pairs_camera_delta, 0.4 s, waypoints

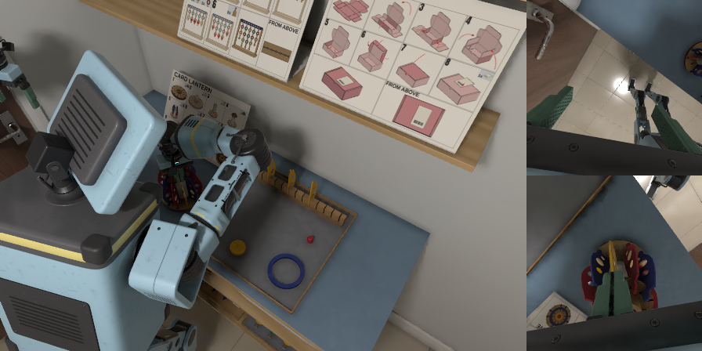R -296 11 1284, 0 65 76, -91 31 -26, 3. L -748 -228 1104, -1 65 76, 97 20 -16, 110. Base. Camera 1157, 0 -65 -76

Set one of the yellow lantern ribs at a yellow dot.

R: position x=+0 y=+3 z=-3 rotation rx=+0.3 ry=+0.3 rz=+0.1 grip=-3 | L: position x=-1 y=+1 z=+0 rotation rx=+0.0 ry=+0.6 rz=-0.4 | base forward=+0 left=+0 turn_left=+0.0
